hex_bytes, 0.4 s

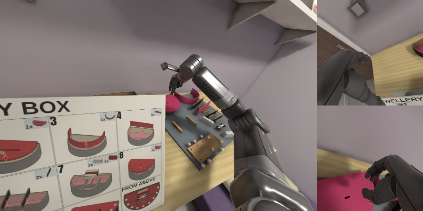R 135 282 545, 0 99 11, 1 -11 99, 22, tips 15 28 124, 23 65 125, 6 66 125, -10 40 66, -21 39 60. L -282 -18 137, 0 100 0, 60 0 -80, 96, tips 15 12 123, 23 -106 124, 6 -106 125, -10 -40 67, -21 -39 60. Base. Head -38 22. Camera 387, 12 59 80, 98 -20 0

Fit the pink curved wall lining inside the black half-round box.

43F95B8728E67DD9DEC51800800800800800800800800800800800800800800800800800800800800800000800800800800800800800800800800800800800800800800800800800800
